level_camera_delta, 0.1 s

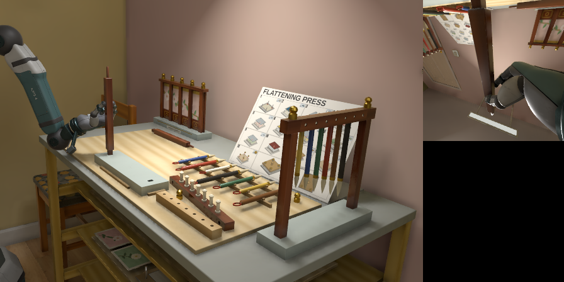R -323 256 1262, 43 -73 -53, 79 2 61, 6, tips 13 32 124, 15 62 125, 7 45 63. Base. Camera 462, 1 28 96, 100 -5 0

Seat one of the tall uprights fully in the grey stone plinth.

R500508500500500502494t505519493i503480492m500500500 B500500500
